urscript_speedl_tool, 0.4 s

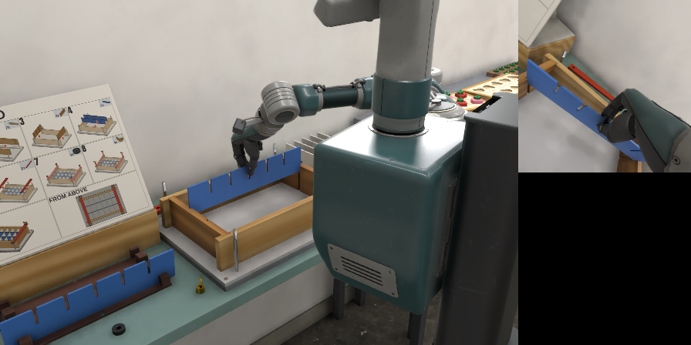R -43 543 1150, 2 100 7, -67 -3 74, 0, tips 14 39 124, 19 54 124, 5 53 125, -10 40 66, -21 39 59. Base. Camera 660, -1 43 90, 100 3 0

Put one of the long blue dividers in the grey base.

speedl(in_tool([0.004, -0.002, 0.074, 0.00, 0.00, 0.00]), a=5)
rq_move(255)
set_thumb([0.000, 0.000, 0.000])
set_index([0.000, 0.000, 0.000])
set_middle([0.000, 0.000, 0.000])
set_ring([0.000, 0.000, 0.000])
set_little([0.000, 0.000, 0.000])
set_base([0.000, 0.000, 0.000])
